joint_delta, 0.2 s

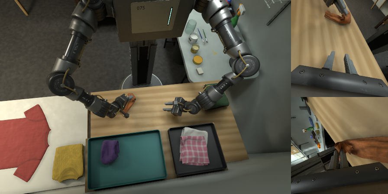R joints 70 34 -126 90 -27 38 -73, 333 -152 858, -53 64 -56, 36 -42 -83, 6. L joints 77 23 -123 86 -25 26 -141, 440 67 883, -33 -61 -72, -88 47 0, 30. Torso joints 863. Base. Camera 734 -165 1831, -37 11 -92, 16 99 5

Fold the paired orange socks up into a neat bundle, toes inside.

R499479487464493541476501 L500500500501500499500500 B500500500
